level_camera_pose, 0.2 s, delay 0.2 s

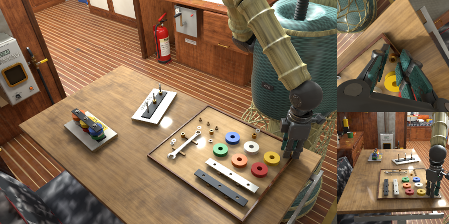R 343 765 665, -1 100 0, -15 0 -99, 24. Camera 1653, -6 64 76, 100 9 0
R586691416499600500485500401024

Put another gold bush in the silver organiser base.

R586692416499600500485500401024
